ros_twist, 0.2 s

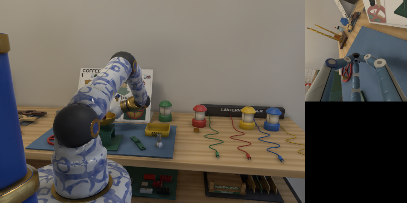R 533 370 77, -31 89 -34, 11 -33 -94, 14, tips 0 -14 146, 13 8 147, -14 8 147. Base. Camera -398 -445 503, 85 45 -28, 47 -88 0

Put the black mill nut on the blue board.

twist: {linear: {x: 0.011, y: -0.004, z: -0.109}, angular: {x: 0.10, y: 0.03, z: 0.00}}
gripper: {position: 0.000}
thumb: {thumb_x: 0.000, thumb_y: 0.000, thumb_z: 0.000}
index: {index_x: 0.000, index_y: 0.000, index_z: 0.000}
middle: {middle_x: 0.000, middle_y: 0.000, middle_z: 0.000}
cmd_vel: {linear: {x: 0.000, y: 0.000}, angular: {z: 0.00}}
